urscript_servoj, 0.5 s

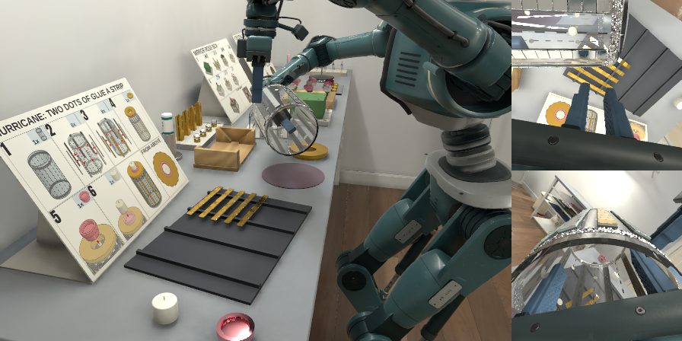R joints 73 49 -96 101 -3 51 15, 389 -22 187, -25 97 -2, 54 16 83, 82. L joints 121 24 -107 98 -67 87 70, 442 84 255, 5 8 -100, -3 100 8, 19. Torso joints 369. Base. Camera 397 949 459, 5 -92 -40, -100 -5 0
servoj([1.2774, 0.8472, -1.6753, 1.7614, -0.0555, 0.8886, 0.2566]) # right
rq_move(65) # right
servoj([2.1093, 0.4216, -1.8673, 1.7104, -1.1683, 1.5119, 1.2211]) # left
rq_move(210) # left
set_torso([0.369])
set_base([0.000, 0.000, 0.0000])

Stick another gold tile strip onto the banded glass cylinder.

servoj([1.2375, 0.8446, -1.6308, 1.7557, -0.0690, 0.8974, 0.1415]) # right
rq_move(0) # right
servoj([2.0703, 0.5003, -2.0460, 1.7439, -1.2151, 1.3806, 1.7975]) # left
set_base([0.000, 0.000, 0.0001])
